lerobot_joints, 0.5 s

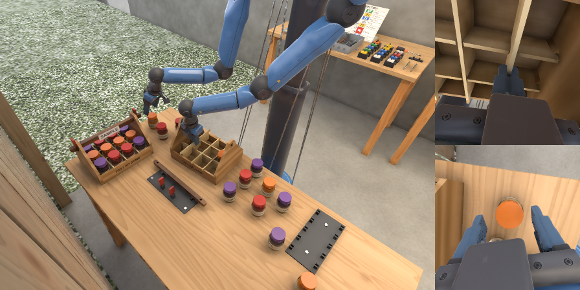R joints 31 3 95 -13 -83 40, 428 -484 950, 11 -32 -94, -95 -32 0, 68. L joints -47 31 46 8 -84 52, 396 -172 897, -18 -1 -98, 11 -99 0, 4. Torso joints 845. Base. Camera 996 539 1759, -53 -50 -69, -69 72 1
{"right_j1.pos": 31.4, "right_j2.pos": 3.5, "right_j3.pos": 94.8, "right_j4.pos": -12.6, "right_j5.pos": -82.8, "right_j6.pos": 39.8, "right_grip.pos": 72, "left_j1.pos": -47.3, "left_j2.pos": 31.5, "left_j3.pos": 46.1, "left_j4.pos": 8.0, "left_j5.pos": -83.9, "left_j6.pos": 52.1, "left_grip.pos": 4, "t1.pos": 845.0, "forward.pos": 0.0, "left.pos": 0.0, "turn_left.pos": 0.0}

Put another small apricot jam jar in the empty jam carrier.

{"right_j1.pos": 31.5, "right_j2.pos": 3.4, "right_j3.pos": 89.0, "right_j4.pos": -12.9, "right_j5.pos": -77.0, "right_j6.pos": 41.1, "right_grip.pos": 72, "left_j1.pos": -47.3, "left_j2.pos": 33.7, "left_j3.pos": 38.5, "left_j4.pos": 8.2, "left_j5.pos": -78.6, "left_j6.pos": 51.4, "left_grip.pos": 0, "t1.pos": 845.0, "forward.pos": -0.1, "left.pos": 0.0, "turn_left.pos": 0.0}
